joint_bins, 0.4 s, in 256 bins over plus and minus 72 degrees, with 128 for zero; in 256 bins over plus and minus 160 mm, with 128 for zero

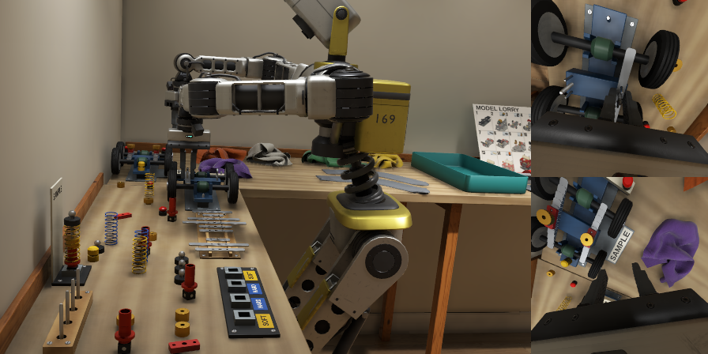R joints 112 74 -111 88 -84 90 -124, 430 -459 151, 0 0 -100, -68 -73 0, 44. L joints 85 -16 -93 67 -94 86 -2, 387 -160 69, 0 0 -100, 100 9 0, 13. Torso joints 373. Base. Camera 291 1311 384, -8 -98 -21, -100 6 7

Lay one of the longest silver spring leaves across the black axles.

128 128 128 128 128 128 128 102 128 128 128 129 128 128 128 65 128 128 128 128
